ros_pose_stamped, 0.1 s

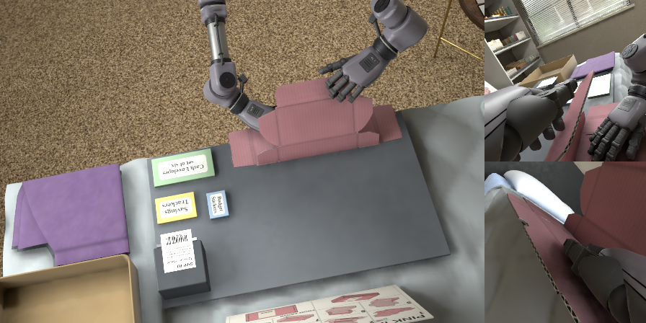R 271 -53 664, 22 33 -92, 54 74 40, 29, tips 55 104 74, 30 143 97, 5 154 102, -20 145 98, -44 121 87. L 291 116 879, -6 -32 -94, -55 80 -24, 0, tips 64 -96 80, 24 -80 105, 5 -84 112, -14 -78 106, -33 -68 91. Base. Camera 1211 -135 2216, -49 -2 -87, 12 99 -9
right_pose: {position: {x: 0.2708, y: -0.0529, z: 0.6637}, orientation: {x: 0.304, y: 0.931, z: 0.195, w: 0.057}}
right_gripper: {position: 0.0294}
right_thumb: {thumb_x: 0.0552, thumb_y: 0.1039, thumb_z: 0.0742}
right_index: {index_x: 0.0303, index_y: 0.1429, index_z: 0.0973}
right_middle: {middle_x: 0.0050, middle_y: 0.1536, middle_z: 0.1016}
right_ring: {ring_x: -0.0201, ring_y: 0.1446, ring_z: 0.0975}
right_little: {little_x: -0.0441, little_y: 0.1212, little_z: 0.0867}
left_pose: {position: {x: 0.2906, y: 0.1162, z: 0.8790}, orientation: {x: 0.277, y: -0.946, z: 0.149, w: 0.074}}
left_gripper: {position: 0.0000}
left_thumb: {thumb_x: 0.0644, thumb_y: -0.0960, thumb_z: 0.0799}
left_index: {index_x: 0.0241, index_y: -0.0802, index_z: 0.1052}
left_middle: {middle_x: 0.0050, middle_y: -0.0836, middle_z: 0.1116}
left_ring: {ring_x: -0.0139, ring_y: -0.0785, ring_z: 0.1058}
left_little: {little_x: -0.0329, little_y: -0.0682, little_z: 0.0908}
base: {forward: 0.0000, left: 0.0000, turn_left: 0.000}

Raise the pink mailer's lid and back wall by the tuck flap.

right_pose: {position: {x: 0.2669, y: -0.0556, z: 0.6532}, orientation: {x: 0.310, y: 0.935, z: 0.168, w: 0.039}}
right_gripper: {position: 0.0144}
right_index: {index_x: 0.0293, index_y: 0.1365, index_z: 0.1037}
right_middle: {middle_x: 0.0050, middle_y: 0.1434, middle_z: 0.1121}
right_ring: {ring_x: -0.0192, ring_y: 0.1372, ring_z: 0.1051}
right_little: {little_x: -0.0440, little_y: 0.1220, little_z: 0.0839}
left_pose: {position: {x: 0.3440, y: 0.1223, z: 0.8893}, orientation: {x: 0.301, y: -0.940, z: 0.139, w: 0.074}}
left_thumb: {thumb_x: 0.0640, thumb_y: -0.0962, thumb_z: 0.0797}
left_index: {index_x: 0.0239, index_y: -0.0801, index_z: 0.1051}
left_middle: {middle_x: 0.0050, middle_y: -0.0838, middle_z: 0.1106}
left_ring: {ring_x: -0.0141, ring_y: -0.0786, ring_z: 0.1060}
left_little: {little_x: -0.0327, little_y: -0.0688, little_z: 0.0914}
base: {forward: 0.0000, left: -0.0003, turn_left: 0.000}
